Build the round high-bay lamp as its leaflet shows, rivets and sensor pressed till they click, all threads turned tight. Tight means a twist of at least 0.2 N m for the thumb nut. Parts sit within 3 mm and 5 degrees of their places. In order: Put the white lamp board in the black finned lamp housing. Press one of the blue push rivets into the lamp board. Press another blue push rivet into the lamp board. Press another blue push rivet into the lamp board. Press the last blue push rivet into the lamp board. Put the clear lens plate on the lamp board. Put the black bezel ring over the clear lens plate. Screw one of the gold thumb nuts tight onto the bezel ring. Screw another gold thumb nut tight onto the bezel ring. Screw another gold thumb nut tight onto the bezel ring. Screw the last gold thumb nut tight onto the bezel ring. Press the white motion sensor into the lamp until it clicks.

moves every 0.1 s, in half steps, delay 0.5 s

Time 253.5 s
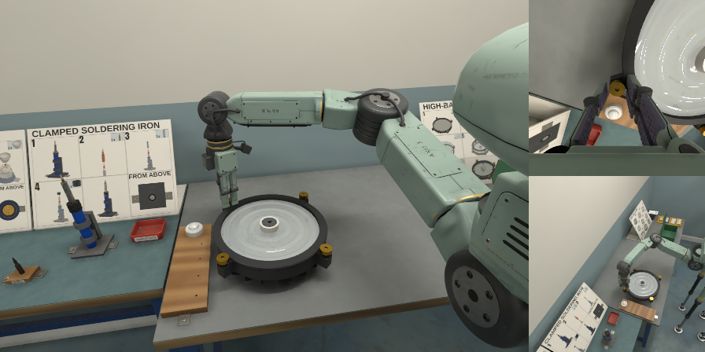C528 R471596408500600500560500420032e559538390

hold
hold
hold
hold
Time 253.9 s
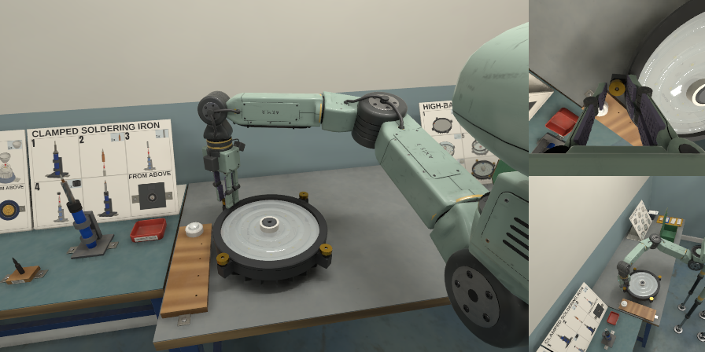C528 R470596408500600500581500441032e559540391

hold
R502500500500502498500
R502500500500510498500
R502500500500520500500
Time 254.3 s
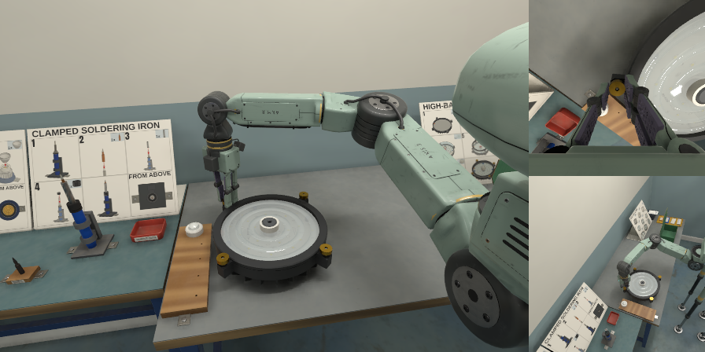C528 R470596408500600500581500441024e559540391

R500500500500526500500
R500500500500528500500
R500500500500526500500
R500500500500526500500
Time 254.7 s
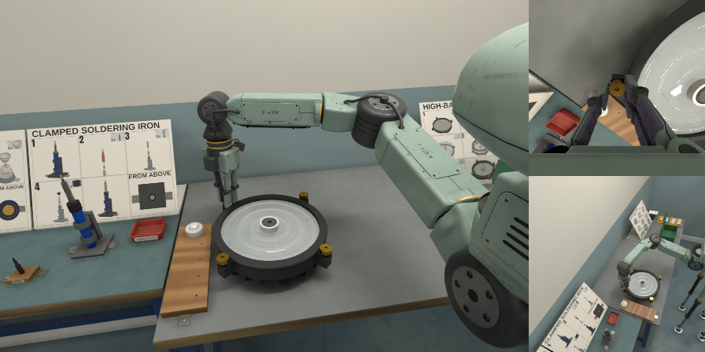C528 R470596408500600500580500440024e559540391

R500500500500526500500
R500500500500526500500
R500500500500526500500
R498500500500526500500
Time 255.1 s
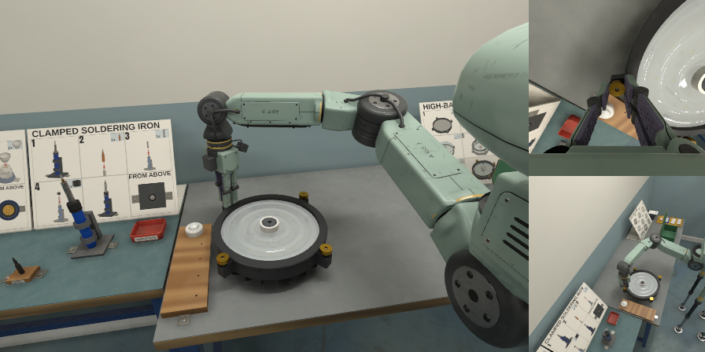C528 R471596408500600500568500427024e559539391

R498500500500520500500
R500500500500512500500
R500500500500508500500
R500500500500508500500
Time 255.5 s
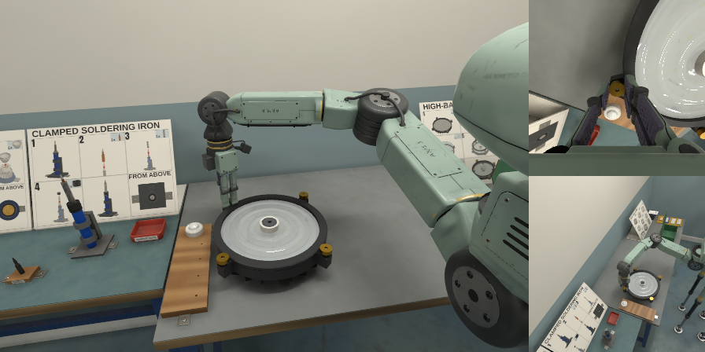C528 R471596408500600500554500416024e559538390

R500500500500510500500
R500500500500512500500
R500500500500516500500
R500500500500522500500e502504500
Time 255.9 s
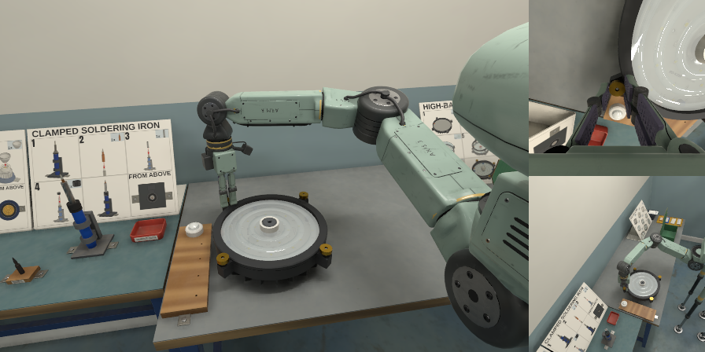C528 R471596408500600500543500410024e559537390

R500500500500526500500
R500500500500524500500
R500500500500516500500
hold
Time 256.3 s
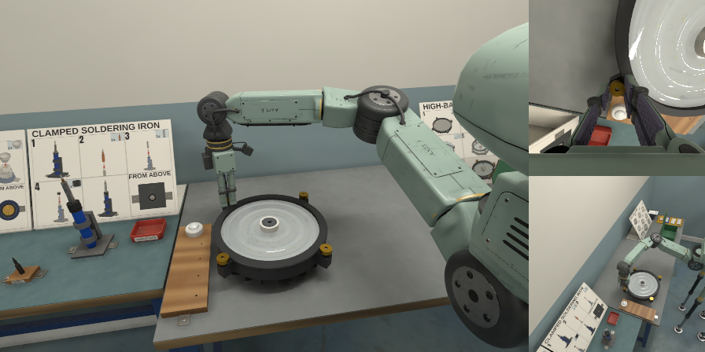C528 R471596408500600500536500407024e559537390

hold
hold
hold
hold
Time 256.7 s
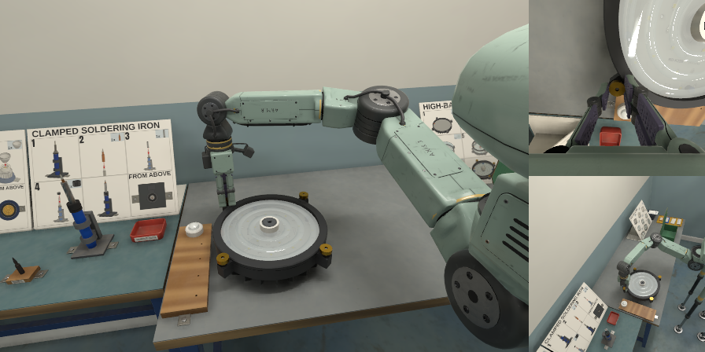C528 R471596408500600500521500402024e559537390

hold
hold
R500502500500500500512
hold
hold
R500500500
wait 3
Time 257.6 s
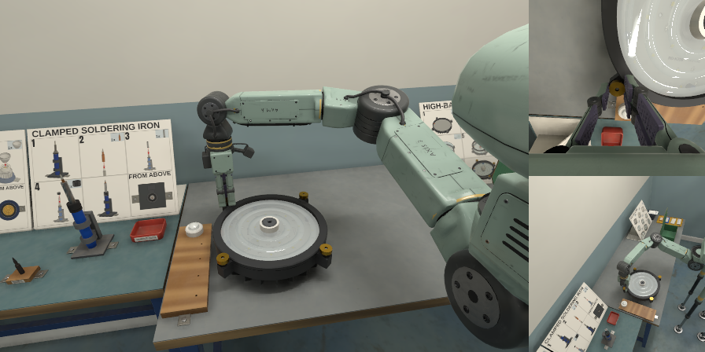C528 R471596408500600500519500402023e559537390

hold
R502474500500498500500
R506452499500492500500
R524460502500472500500
R544482504500448500500
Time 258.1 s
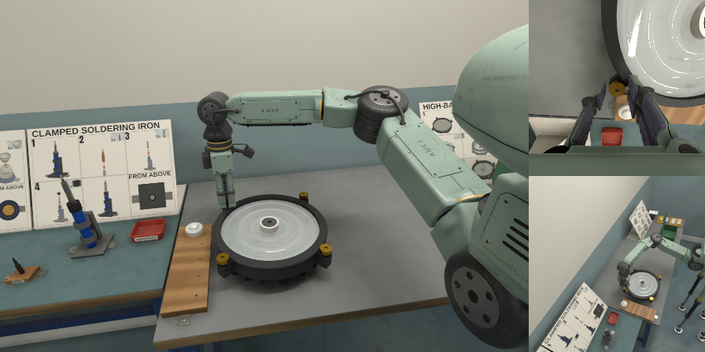C528 R471596408500600500519500402035e559537390

R567498505498426500500
R581500505498410500500
R591500507500400500500
R593500507500398500500
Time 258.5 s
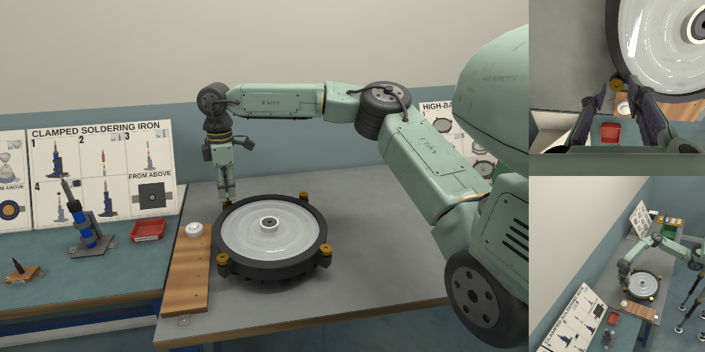C528 R472590408500600500525500403035e559535389

R593500507498396500500
R593500507499396498500e582534499
R589502506500400498500
R583502507500406500500
